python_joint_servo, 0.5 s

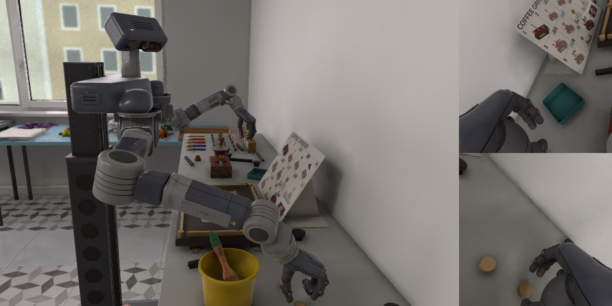R joints 85 84 -104 69 113 -43 -40, 482 -525 36, 0 0 -100, 98 21 1, 42, tips 15 18 124, 24 75 126, 6 75 125, -10 40 66, -22 39 60. L joints 71 76 -52 58 89 -93 -57, 493 501 180, 0 0 -100, -77 64 0, 21, tips 15 -29 124, 24 -65 126, 7 -65 126, -10 -40 66, -21 -39 60. Torso joints 529. Base. Camera 241 -1188 555, 10 96 -26, 100 -9 2
right.servo_j([1.486, 1.463, -1.815, 1.213, 1.971, -0.752, -0.694])
right.gripper.move(0.042)
right.move_thumb(0.015, 0.018, 0.124)
right.move_index(0.024, 0.075, 0.126)
right.move_middle(0.006, 0.075, 0.125)
right.move_ring(-0.010, 0.040, 0.066)
right.move_little(-0.022, 0.039, 0.060)
left.servo_j([1.243, 1.326, -0.916, 1.020, 1.557, -1.632, -0.992])
left.gripper.move(0.021)
left.move_thumb(0.015, -0.029, 0.124)
left.move_index(0.024, -0.065, 0.126)
left.move_middle(0.007, -0.065, 0.126)
left.move_ring(-0.010, -0.040, 0.066)
left.move_little(-0.021, -0.039, 0.060)
torso.move(0.529)
base.move(0.000, 0.000, 0.000)

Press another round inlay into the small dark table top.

right.servo_j([1.485, 1.413, -1.823, 1.193, 1.945, -0.724, -0.719])
right.gripper.move(0.005)
right.move_thumb(0.015, 0.031, 0.124)
right.move_index(0.024, 0.062, 0.126)
right.move_middle(0.006, 0.063, 0.125)
right.move_ring(-0.010, 0.041, 0.066)
right.move_little(-0.021, 0.039, 0.060)
left.move_thumb(0.015, -0.029, 0.125)
left.move_index(0.023, -0.064, 0.126)
